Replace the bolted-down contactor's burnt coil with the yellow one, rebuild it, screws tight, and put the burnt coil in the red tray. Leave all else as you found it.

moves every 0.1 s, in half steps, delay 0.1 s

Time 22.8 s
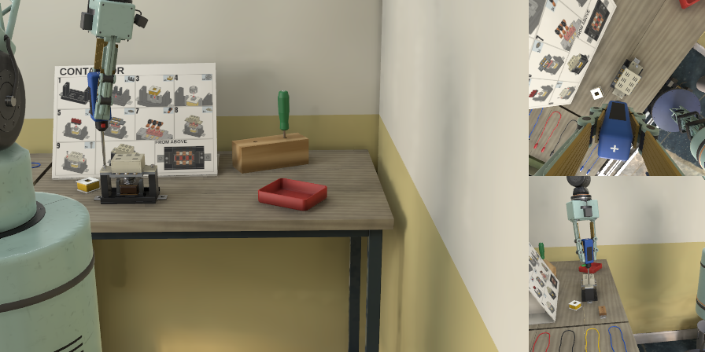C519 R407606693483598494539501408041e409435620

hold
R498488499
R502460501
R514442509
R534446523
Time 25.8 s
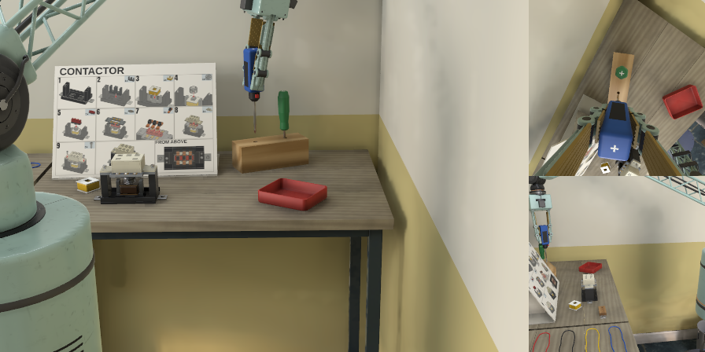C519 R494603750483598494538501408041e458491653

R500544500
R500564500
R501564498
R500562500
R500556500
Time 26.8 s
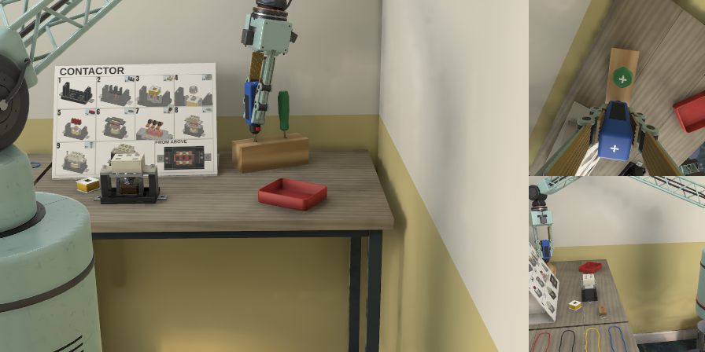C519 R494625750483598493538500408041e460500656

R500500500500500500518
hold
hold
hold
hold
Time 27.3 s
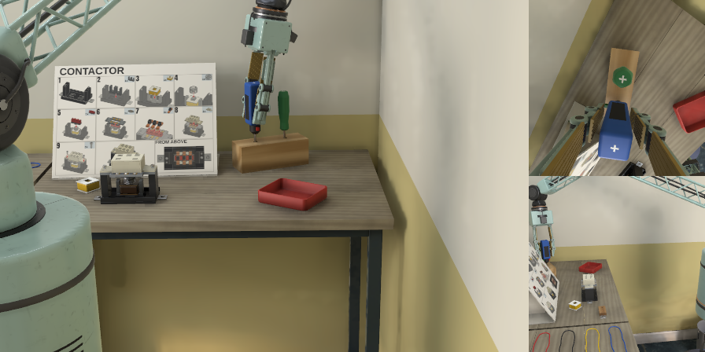C519 R494625750483598494538501408060e460500656

hold
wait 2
R500474500
R500446500
R500412500
R500400500
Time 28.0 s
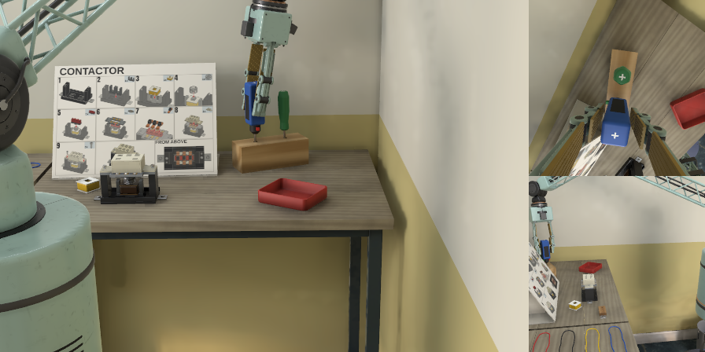C519 R494615750483598494538501408060e459495654

R498394499
R495396496
R485420488498502499500
R469450474498504499500
R446490460499508497500
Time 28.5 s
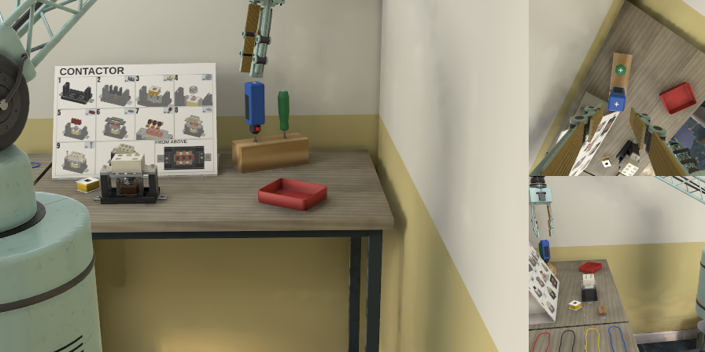C519 R491592747484599495537501407060e455481648

R429518448499512496500
R420534438499512496500
R421536436500512494500
R420538438499512496500
R418536437498512495500
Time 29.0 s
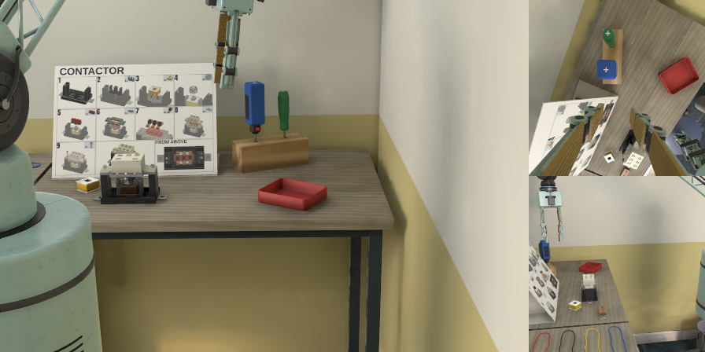C519 R471600732488599498526501403060e442461638

R421538436498512495500
R420538438498512495530
R420538438499512496500
R420538438499512496500
R420538438499512496500
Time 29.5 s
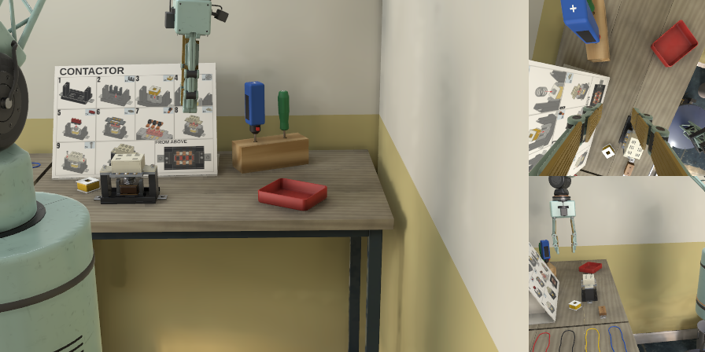C519 R452610718493600499516501401073e432451633

R419538440498512495500
R418540437498512495500
R420538438498512495500
R424536439499512497500
R430534446499510497500
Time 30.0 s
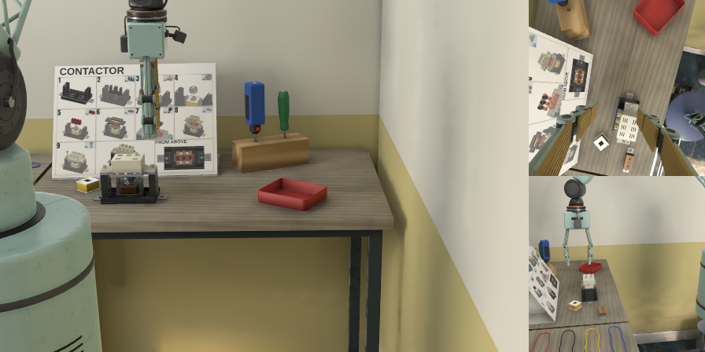C519 R430621700499600501503501400090e416443629

R447526458498508499500
R463516472498506499500
R481510483
R487506489
R493504495497500501500
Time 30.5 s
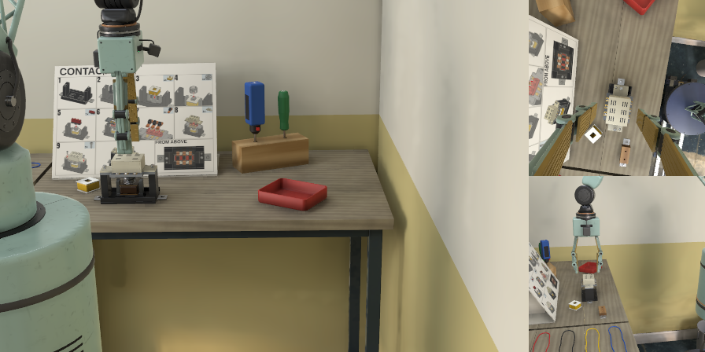C519 R421626693500600501499501400090e411442629

hold
hold
hold
R502516501
R502534501
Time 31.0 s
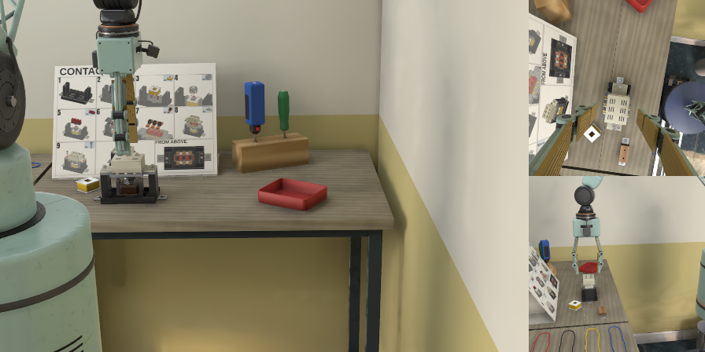C519 R420627693500600500499500400090e411443630

R503548499
R501550498
R500544500
R498536499
R500520500
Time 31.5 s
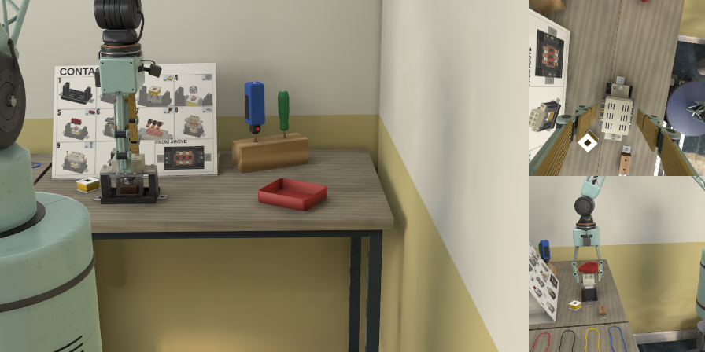C519 R421638693500600499499499400090e412449636

hold
hold
R499498497500500500470
hold
R500500500
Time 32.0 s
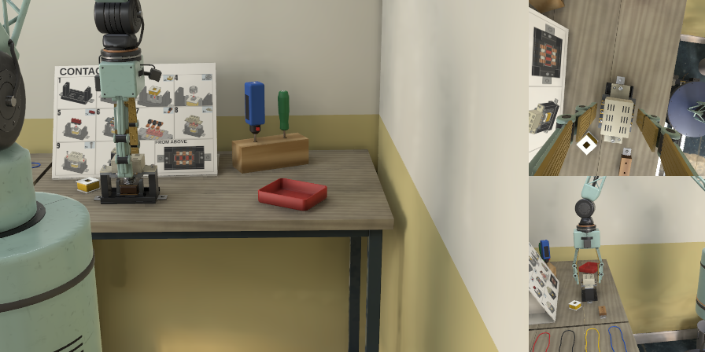C519 R421639692500600500499500400079e412450637

hold
hold
hold
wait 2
R500482500
R500464500
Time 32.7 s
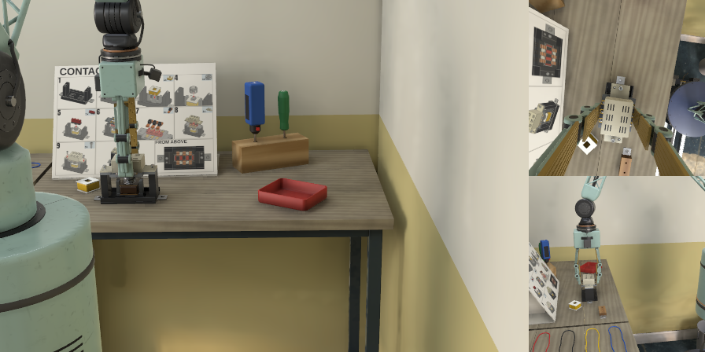C519 R421639692500600500499500400073e412450637

R511452500
R523458500
R547474499
R572488500
R596496499
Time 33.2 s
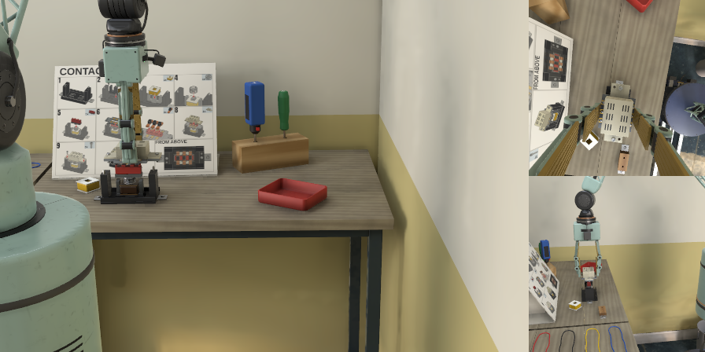C519 R427630692500600500499500400073e417445631

R609498498
R615500498
R613504497501502496500
R594518497
R573536498
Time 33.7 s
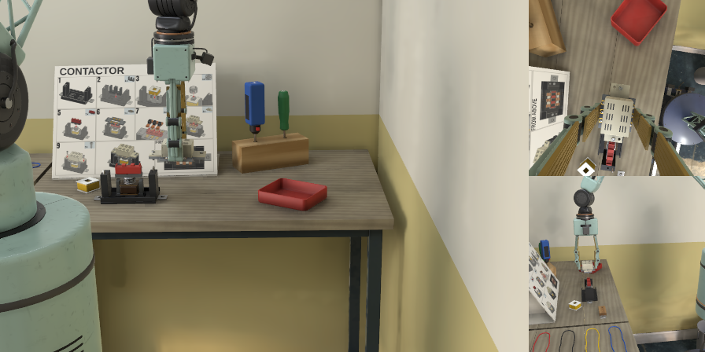C519 R452630692498600500499500400073e432448630

R544562501
R522580499
R504582499
R498572499
R497548501
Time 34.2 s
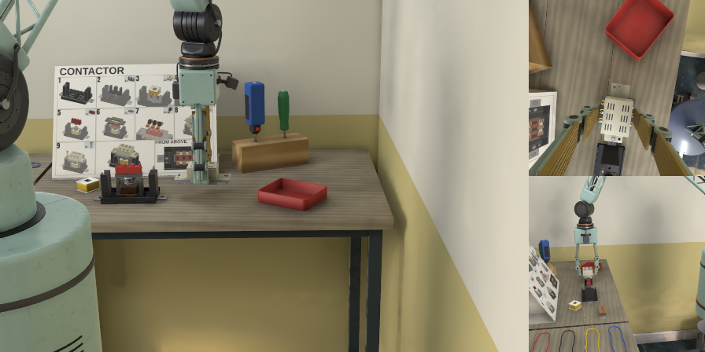C519 R464648692500600499498499400073e442462639

R497532501
R498520499
R498516499
R498510499
R500504500500500500517
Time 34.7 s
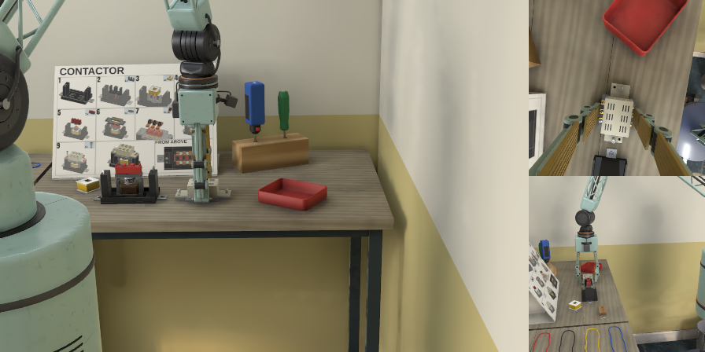C519 R463655692500600500498500400073e443465642

hold
hold
hold
hold
hold
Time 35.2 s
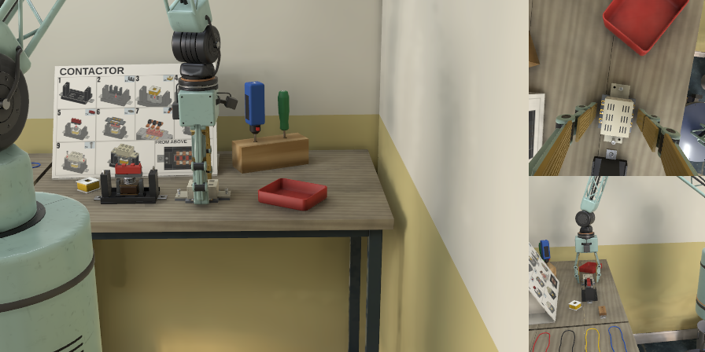C519 R463656692500600500498500400090e443466642

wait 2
R500476500
R498448499
R498416499
R496406501500500500460
R477412500499500502460
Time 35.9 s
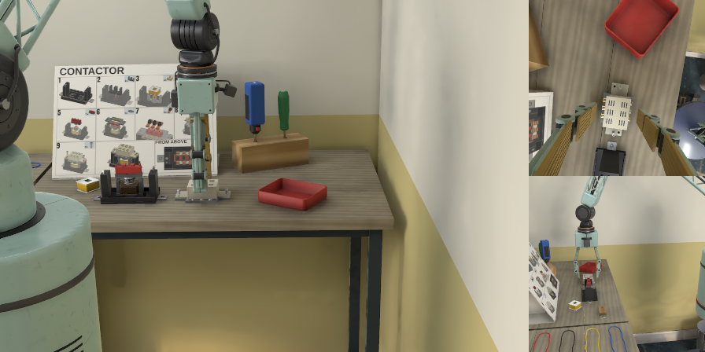C519 R463644692501600501498501400090e440455635

R451428500497500501460
R423458503497500501466
R404482502
R395496504
R391500502
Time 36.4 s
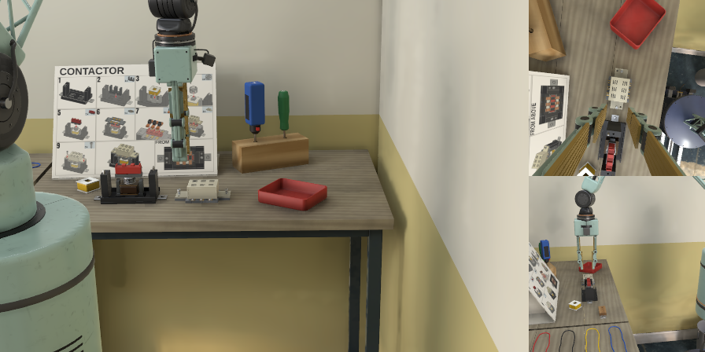C519 R446631692501600501498501400046e425447631

R397500502
R408498502
R430500501
R453500501
R474500502
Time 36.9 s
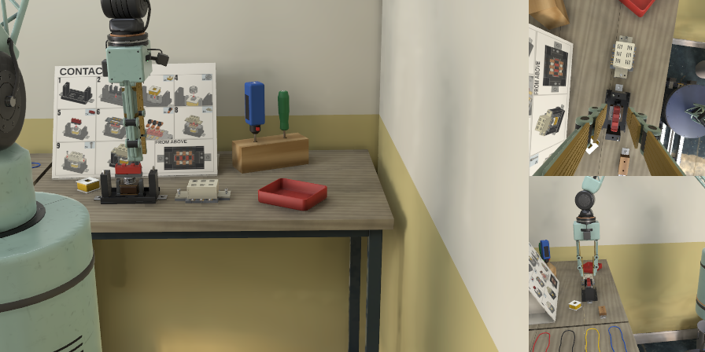C519 R423631692501600500498500400046e412445632

R484500503
R491498501
hold
hold
hold
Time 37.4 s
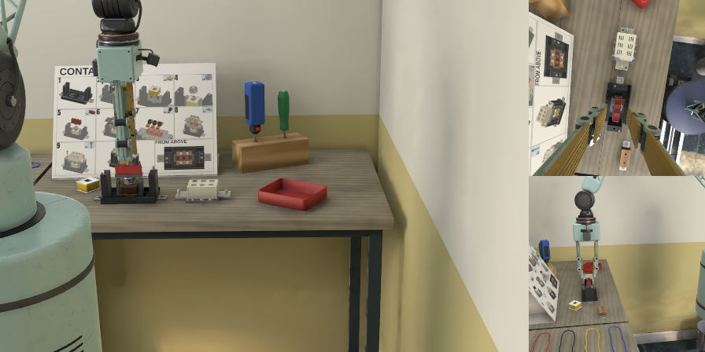C519 R420630692500600500498500400046e411445632

R502520501
R500538500500498500500
R500552500
R499552497
R500548500
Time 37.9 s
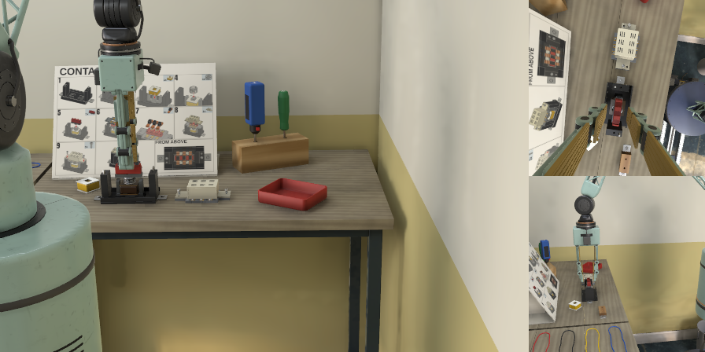C519 R420638692500600500499500400046e412451638

R500540500
R500522500
hold
hold
hold
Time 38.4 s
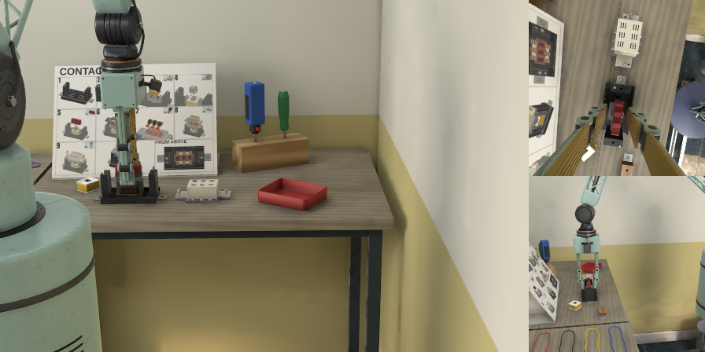C519 R420645693500600500499500400046e413454641

R500500500500500500469
hold
hold
hold
hold
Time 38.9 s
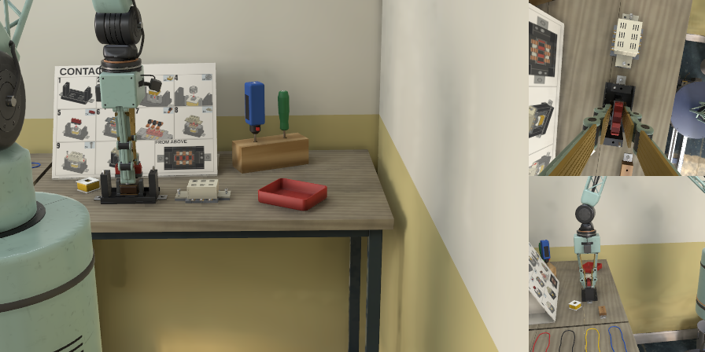C519 R420645693500600500499500400027e413454641

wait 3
R499482502
R500468506
R500468523
R501482545
R503494569
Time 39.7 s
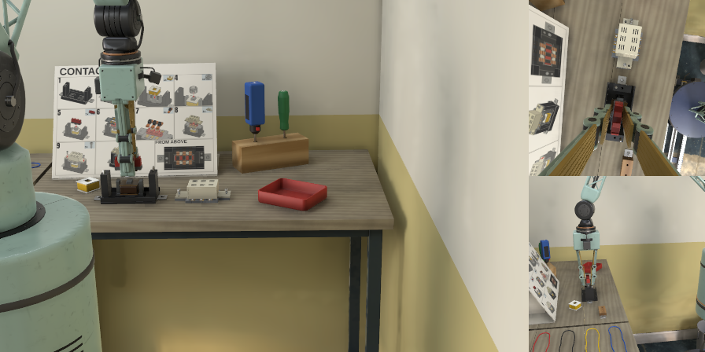C519 R420640694500600501499501400027e412452639

R503498582
R502510579
R501522564
R501542540
R501558522
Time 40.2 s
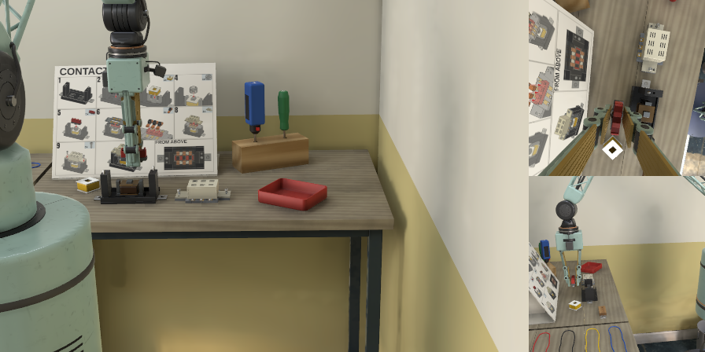C519 R421641712500600498499498400027e412461647

R500558506504502499500
R500544500
R499530497
R501522498
R501510498
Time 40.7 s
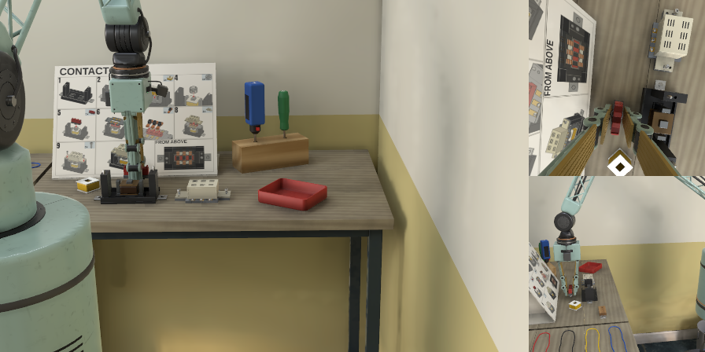C519 R421654715500600500498500400027e412470654

R500504500502500501519
hold
hold
hold
hold
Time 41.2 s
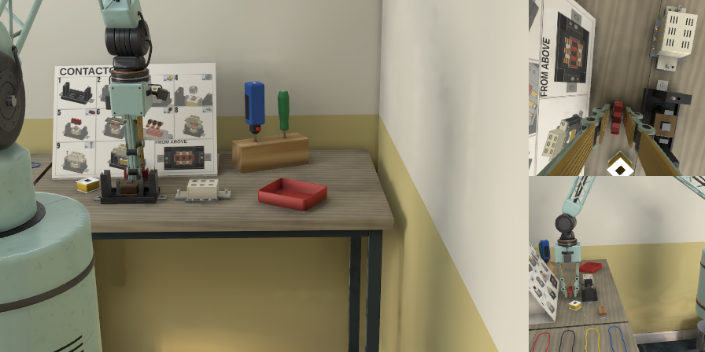C519 R421655715500600500498500400044e413470654

hold
hold
hold
R500474500
R501448498
R499422496
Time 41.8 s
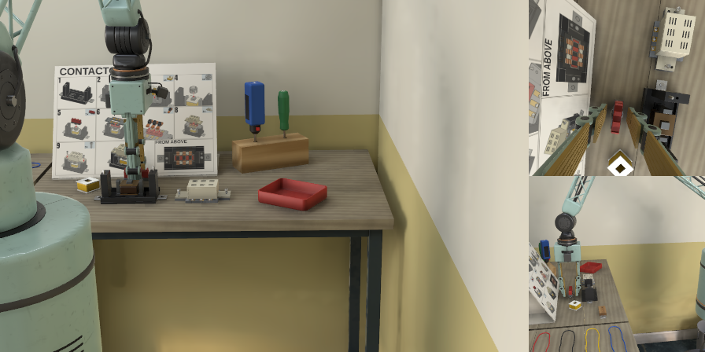C519 R421652715500600501498501400046e412469653

R501422492498500499510
R499442472
R498470446
R497494423
R498500415
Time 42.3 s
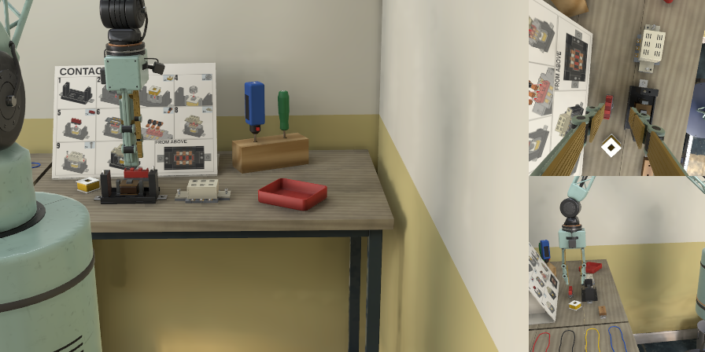C519 R421638707500600501498501400056e411456643

R500500428
R499500453
R499500472
R500502483
R499500491
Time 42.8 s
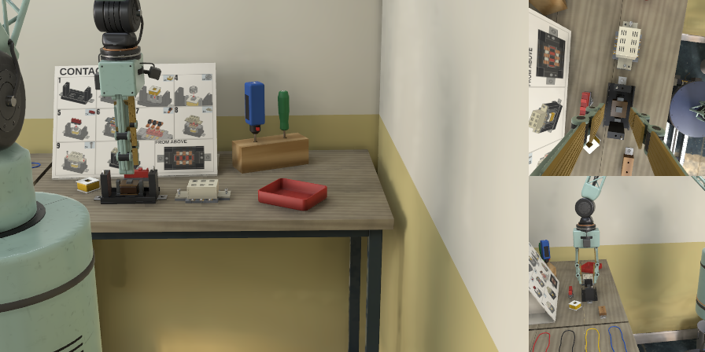C519 R421638693500600501498501400056e412450637

hold
R500500500
hold
R500506500
R500526500
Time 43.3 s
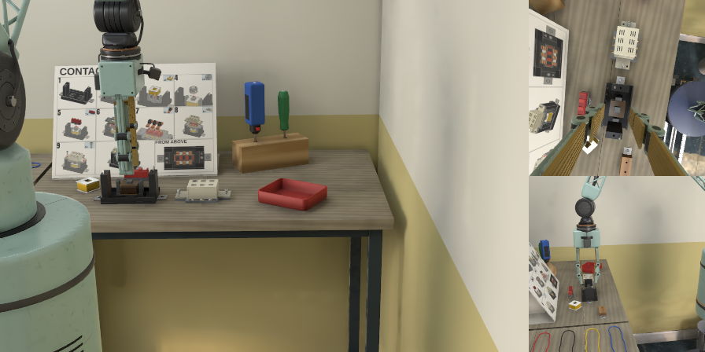C519 R421638693500600500498500400056e412450637

R500550500
R500562500
R500554500
R500532500
hold
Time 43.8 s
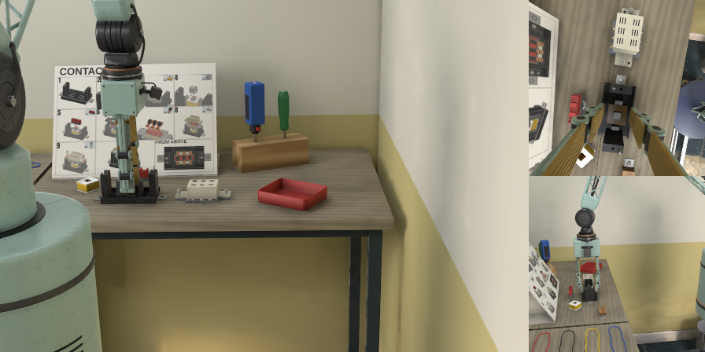C519 R421651693500600499498499400056e413459645

hold
R500498500502500501471
hold
hold
hold
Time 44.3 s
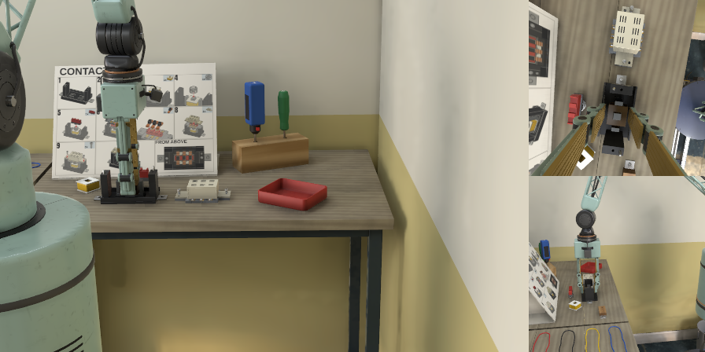C519 R421651693500600500498500400039e413458644

hold
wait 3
R500482500
R500464500
R500448500
R500444500
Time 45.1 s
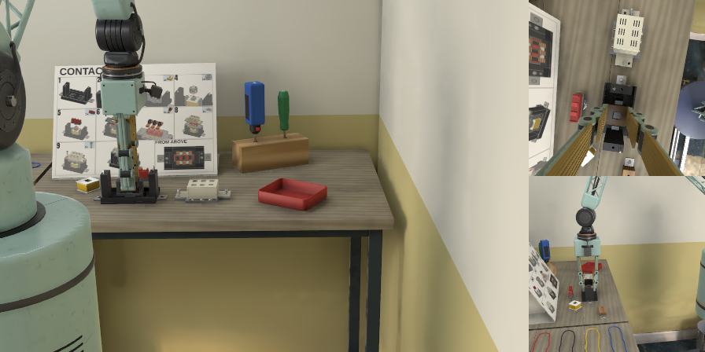C519 R421646693500600501498501400039e413454640

R510438497
R527434497498500499500
R559454495
R587480492
R609498491
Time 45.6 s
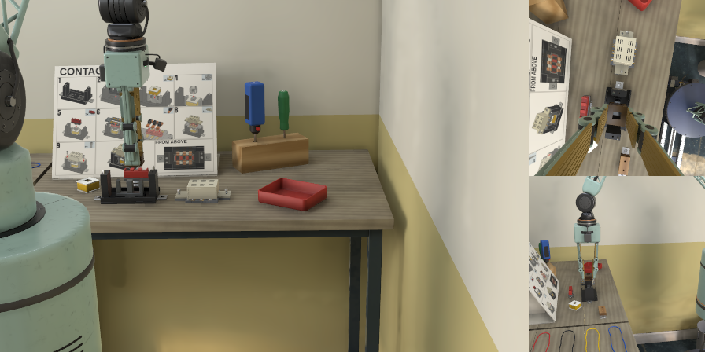C519 R426632692500600501498501400039e415446633

R616500490
R617502488
R615504487
R615506487
R617508488
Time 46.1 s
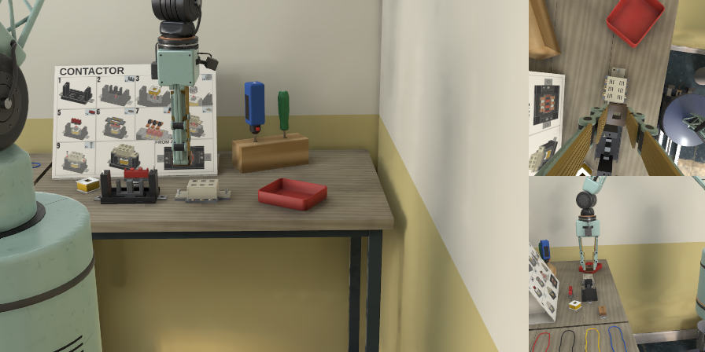C519 R458633689498600500498500400039e438449629

R616512490
R614516489
R614522489
R612524488
R608528489
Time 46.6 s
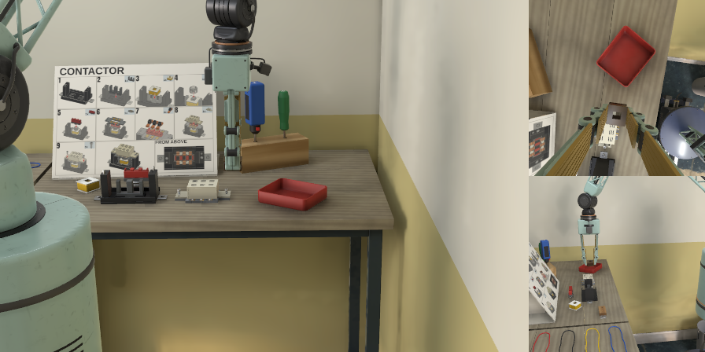C519 R488637686498600500498500400039e457457627

R601528491
R581524492
R557516494
R532508499
R517506500
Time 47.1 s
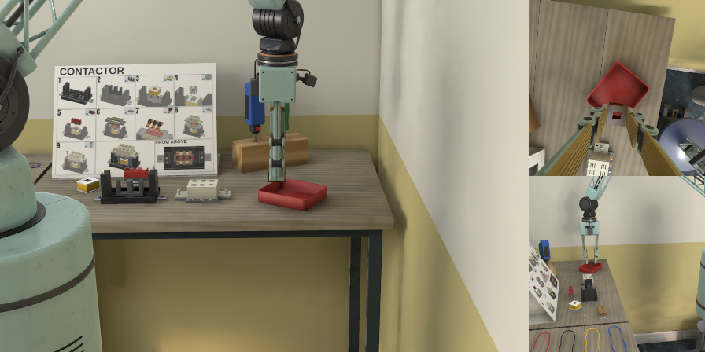C519 R508642684498600500498500400039e468463626

R506502500
R503500499
hold
hold
R509520503
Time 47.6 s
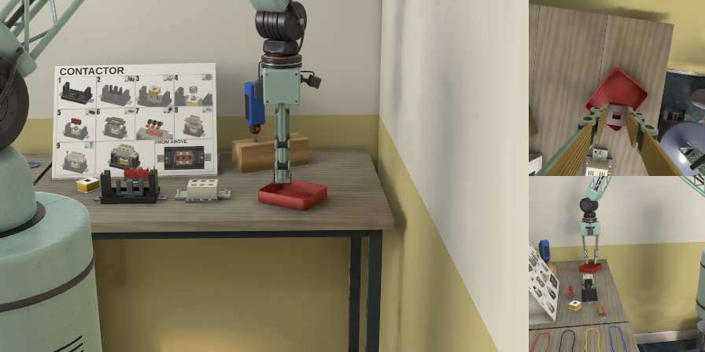C519 R510643684500600500498500400039e469464626

R515540505
R513548505
R506538500
R502524501
R498520499
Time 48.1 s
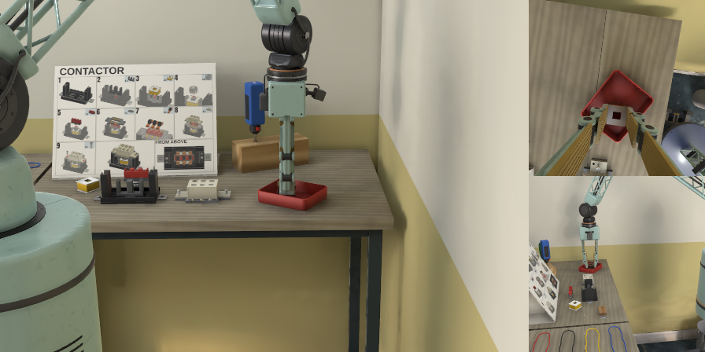C519 R513651685499600500498500400039e473470629

R498510499
R500504500500500500513
hold
hold
hold
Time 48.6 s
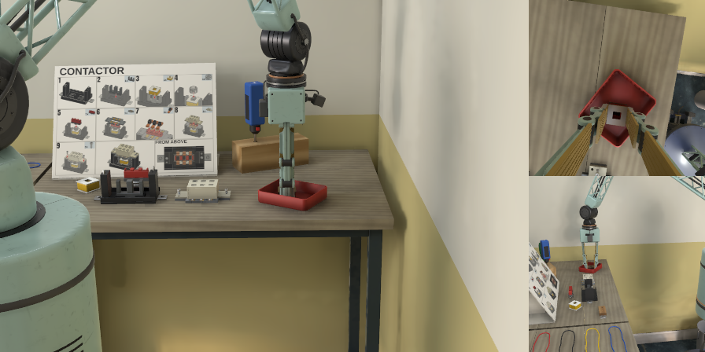C519 R512654685500600500498500400046e473472630

hold
hold
R500472500
R498442499
R489414500500498500500
R475408504500494500504
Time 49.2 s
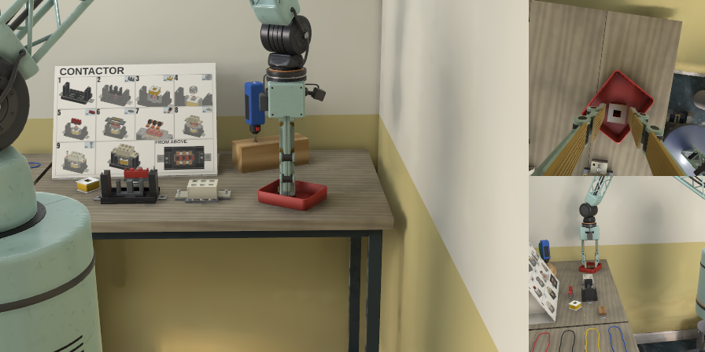C519 R512646684500600500498500400052e470465626

R447426513500488500500
R418450518497482501500
R398482524497478501500
R392496524497478501500
R390502523497478501500
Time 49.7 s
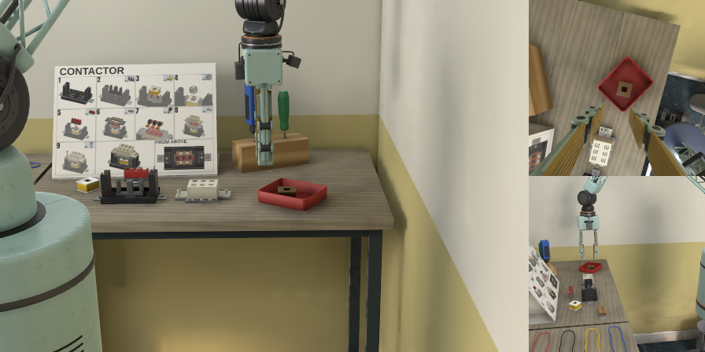C519 R494632688501600501512501401056e454454626

R388504524499476502500
R388502524499476504500
R390502525501476504500
R390504525499476504500
R388500522499476502500
